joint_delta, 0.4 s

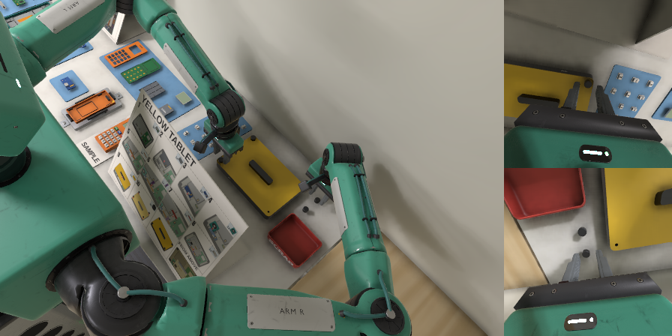R joints 79 46 -92 94 82 -81 49, 616 -263 42, -1 0 -100, 0 100 0, 32. L joints 93 18 -109 108 87 -72 90, 479 0 59, -1 -1 -100, 0 100 -1, 32. Torso joints 612. Base. Camera 113 -391 948, 40 30 -87, 74 -66 11

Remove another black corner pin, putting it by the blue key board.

R521468500577505472605468 L501500501500501499500500 T499 B500500500
